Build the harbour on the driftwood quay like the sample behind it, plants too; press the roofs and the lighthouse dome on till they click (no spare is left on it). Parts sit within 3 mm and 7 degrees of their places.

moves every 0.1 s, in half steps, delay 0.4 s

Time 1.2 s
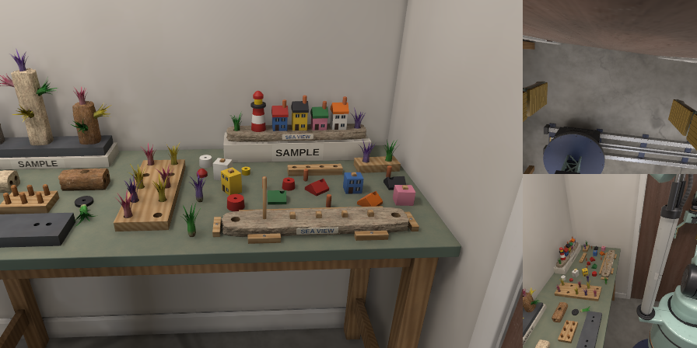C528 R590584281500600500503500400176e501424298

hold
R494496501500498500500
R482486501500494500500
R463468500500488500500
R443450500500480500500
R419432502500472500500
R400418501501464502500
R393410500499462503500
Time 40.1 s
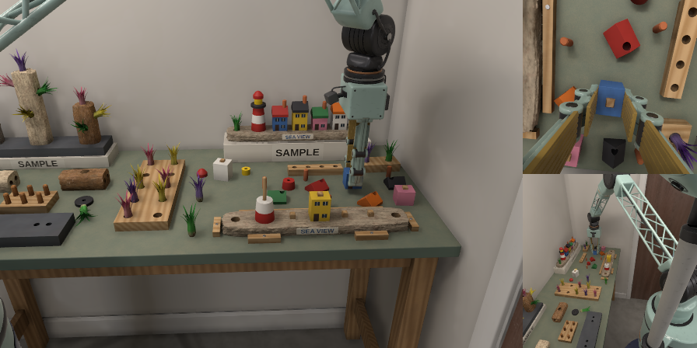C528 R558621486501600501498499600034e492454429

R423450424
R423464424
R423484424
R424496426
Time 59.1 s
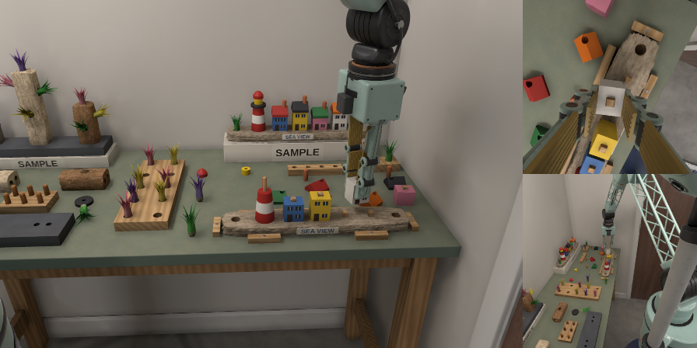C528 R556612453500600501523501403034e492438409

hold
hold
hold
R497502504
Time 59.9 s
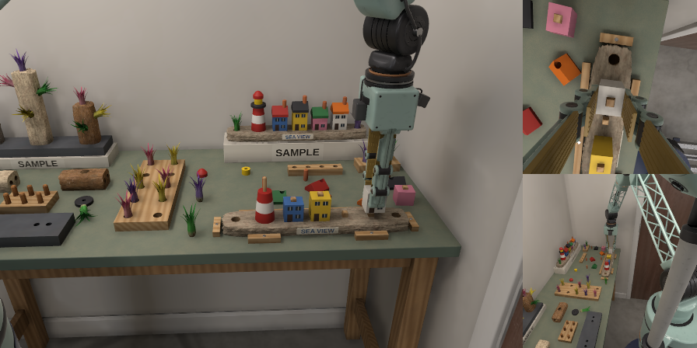C528 R562615449501600500503500400034e496441407

R500520500
R500514500
R500508500
hold
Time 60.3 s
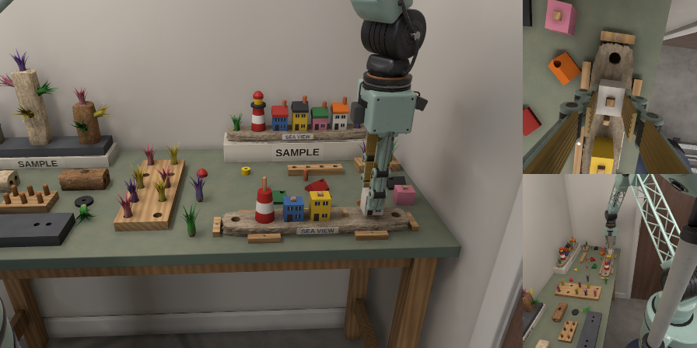C528 R561617449501600500503500400034e497442408

hold
R500506500500500500511
hold
hold
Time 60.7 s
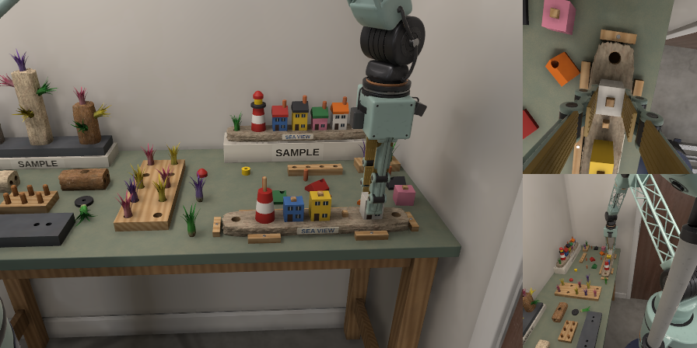C528 R561620449501600500503500400034e498443409

hold
hold
hold
R500492500
R500482500
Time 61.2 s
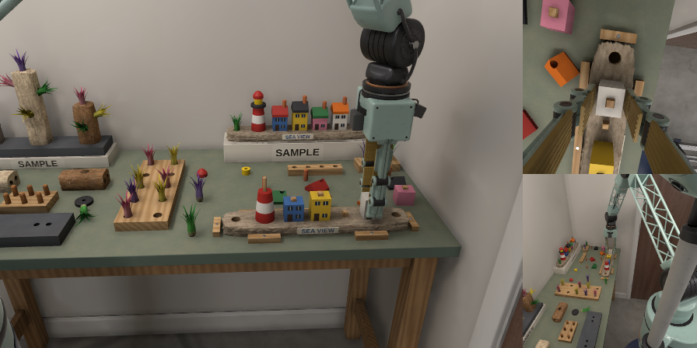C528 R561621449501600500503500400046e498444409

R500466500
R500454500
R503440501500500500500
R508434507
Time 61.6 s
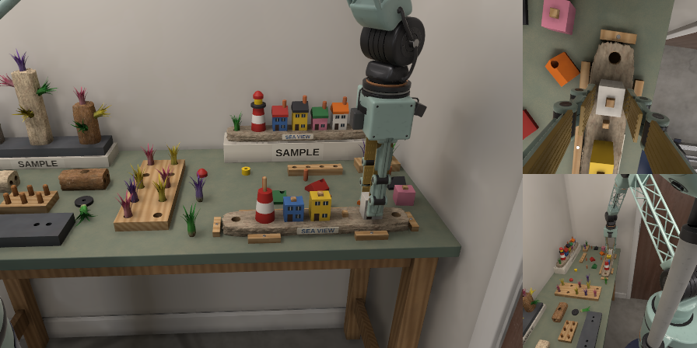C528 R561619449501600500503500400046e497443409

R519446517499502498500
R533466530
R548496544499504498500
R563520554500506496500
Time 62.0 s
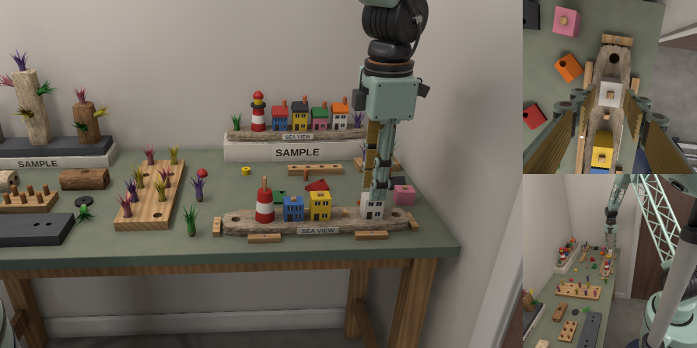C528 R562608449501600500503500400046e494438406

R572544563501508493500
R574556566502508492500
R565560560502506492500
R551552547502504492500
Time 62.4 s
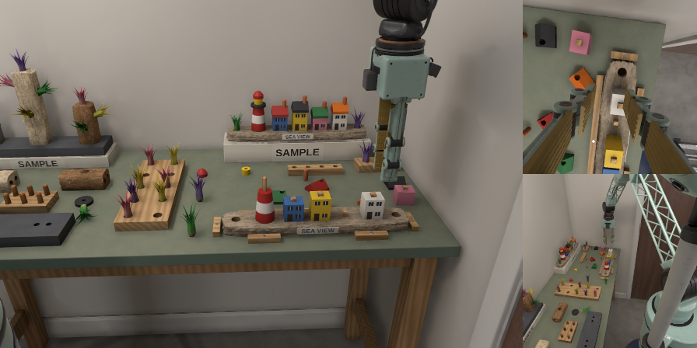C528 R570603457503600500501500400046e493438408

R536538532502502492500
R522524520
R509512509
R504506503503502496500
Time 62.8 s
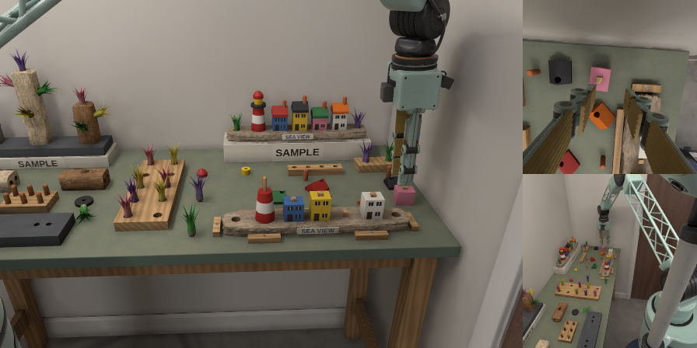C528 R584613470505600499496499400046e502454417

hold
hold
R499500498
R497502499
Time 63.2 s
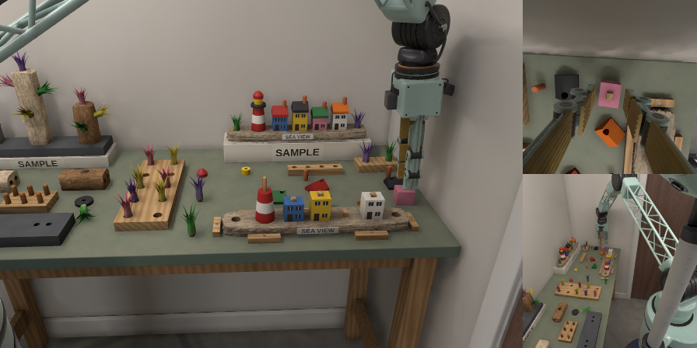C528 R588618474508600499495500400046e505461420

R497504499
R500512500499498498500
R500522500
R500532500
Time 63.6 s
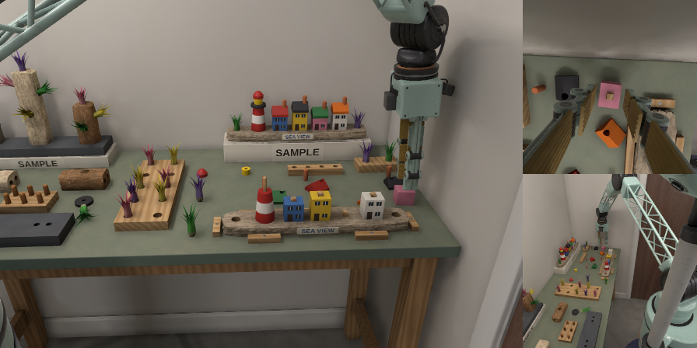C528 R588618473509600500494500400046e505461420

R500536500
R500534500
R500526500
R500516500
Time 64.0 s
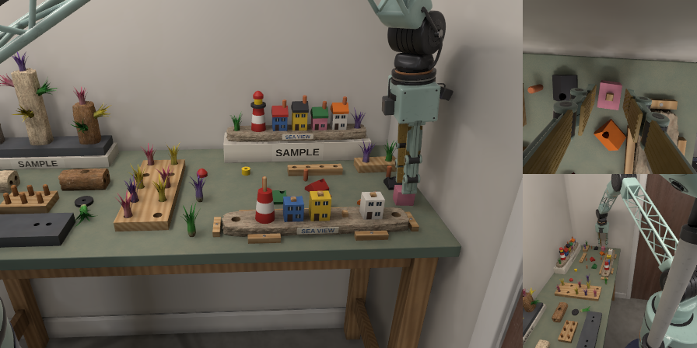C528 R588621473509600499495500400046e505462421

R500506500
hold
hold
R500500500500500500460
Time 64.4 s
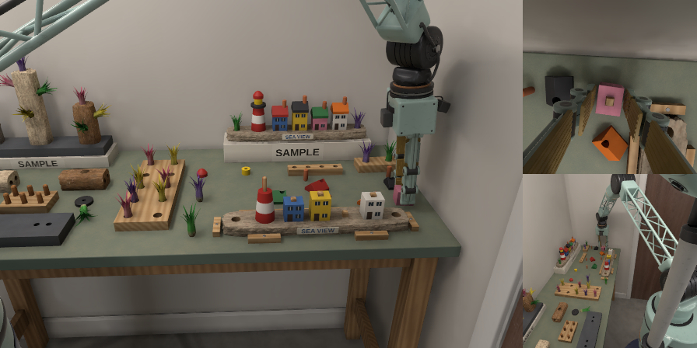C528 R588628473509600499495500400046e507466422

R500500500500500500460
R500500500500500500460
R500500500500500500460
R500500500500500500464
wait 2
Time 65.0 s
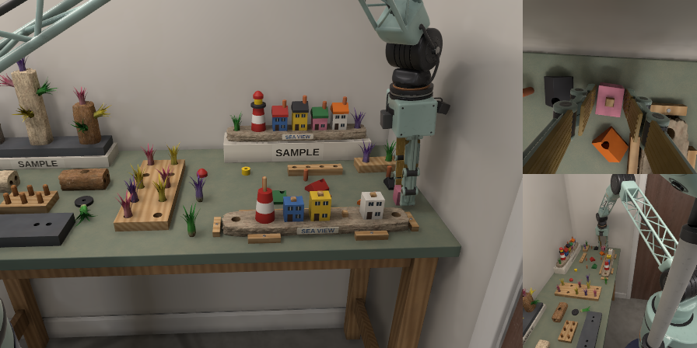C528 R588628473509600499495500400045e507467422

hold
R500490500
R499480498500498500500
R494460497500490500500
R490446494501478502500
R482426489501460502500
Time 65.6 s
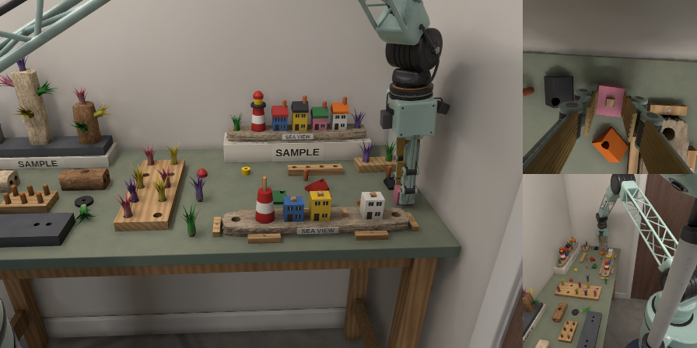C528 R588628473509600499495500400035e507467422

R478418485501446502500
R471420482498438501500
R469430481497432502500
R468448484497430504500
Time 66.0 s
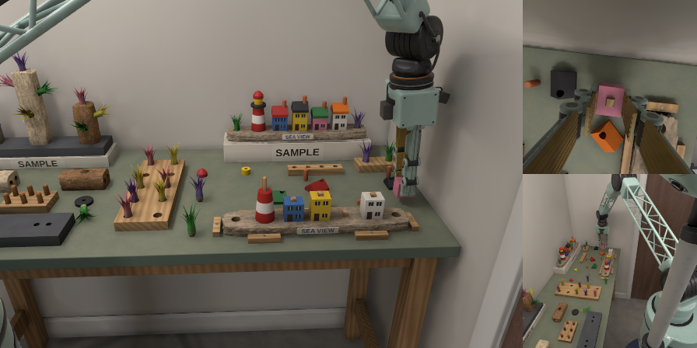C528 R586621473510600501504500400035e504460420

R469462481497430504500
R469480481499430503500
R469490481499430503500
R469498481499428503500
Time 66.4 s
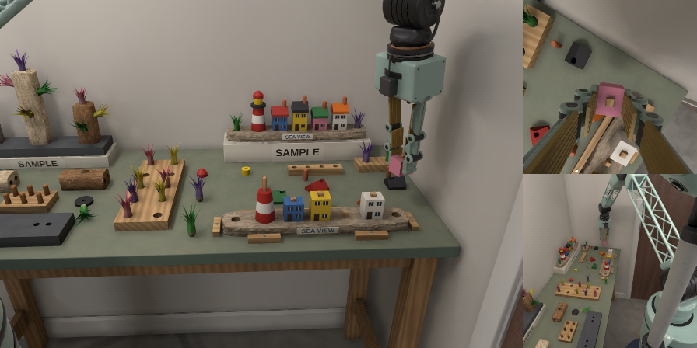C528 R581604469510599505548500412035e497445413

R469502481499426503500
R469500481498428501500
R469498481498428501500
R466500480498426501500
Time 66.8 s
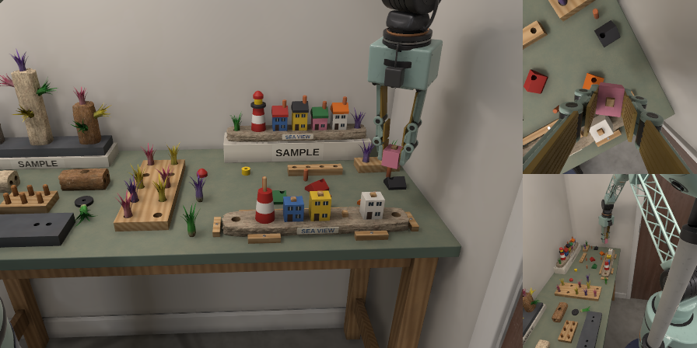C528 R574598465506599508586499448035e494438408

R466502480499424503500
R466500480499422503500
R468500479498422501500
R467500477498422501500
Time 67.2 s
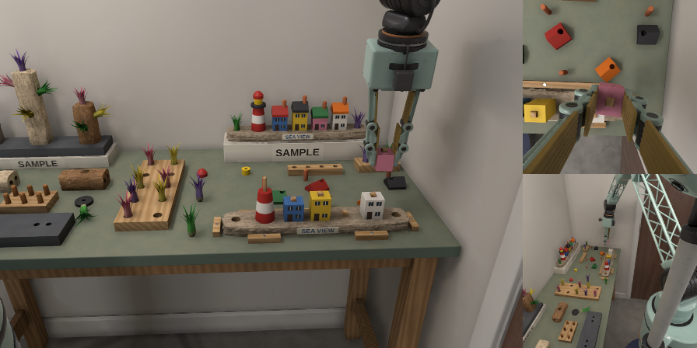C528 R566598460500600509600499508035e492435405

R465500478498422501500
R466506480499424503500
R466518480499424503500
R468534479498426501500
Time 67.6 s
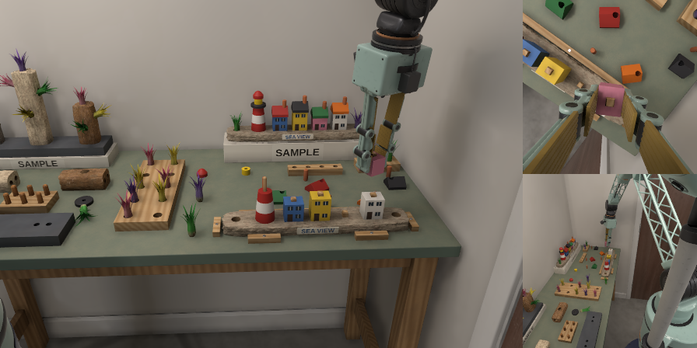C528 R560598456496600508583499556035e491433403

R472550483500436500500
R479560487500450500500
R486562492500466500500
R490552494500482500500
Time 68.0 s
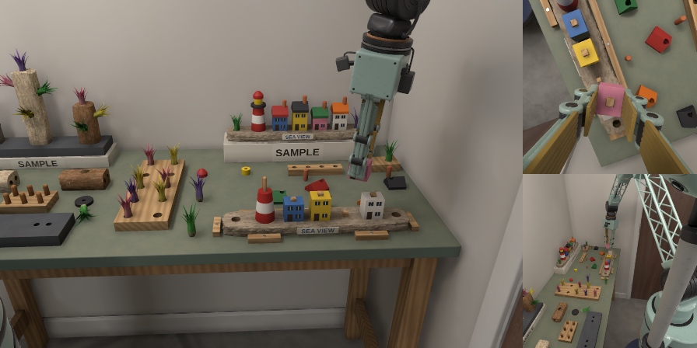C528 R553600451492600504538499593035e490432403

R496536497500492500500
R499518498
R502506499
R500502500
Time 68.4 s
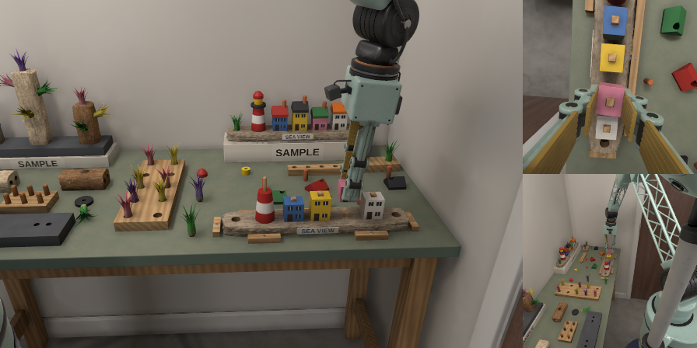C528 R548612448491600501500499600035e493437407

R500500500
hold
hold
R501502502499500498500
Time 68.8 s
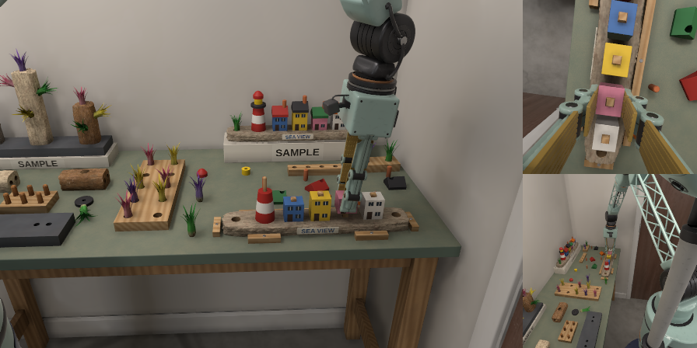C528 R547617448490600500496499600035e495440408

R502506503
R501510502499500498500
R500514500
R500516500
R500514500
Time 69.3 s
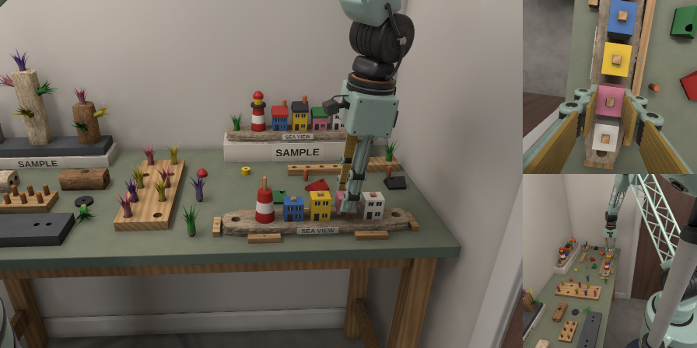C528 R547618448491600500496500600035e495440408

R500510500
R500506500
hold
hold
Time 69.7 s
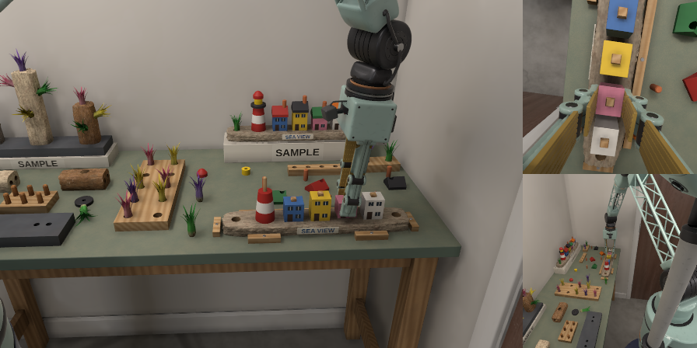C528 R547621448492600500496500600035e496442410

R500500500500500500511
hold
hold
hold
hold
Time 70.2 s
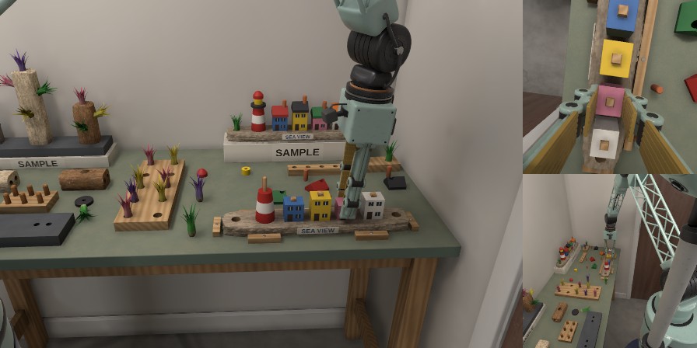C528 R547622448492600500496500600035e496443410

hold
R500492500500500500512
R500480500
R500460500
R503444501500502500500
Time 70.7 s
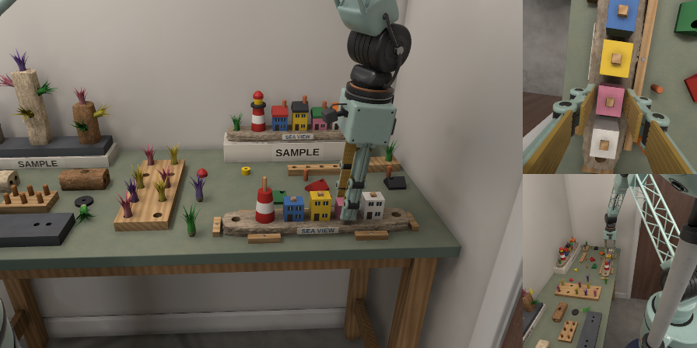C528 R547622448491600500496500600046e496443410

R507432508499508498500
R513432516500516496500
R525446532499532489500
R537468546497546486500
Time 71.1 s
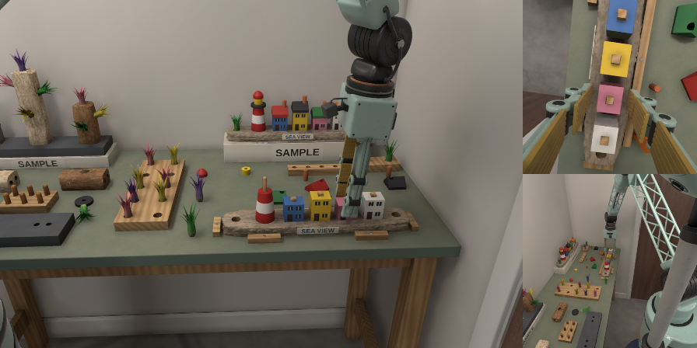C528 R547618448492600500496500600058e494440409

R542496554496552484500
R544518553494554485500
R544530553493552483500
R543548552493550483500
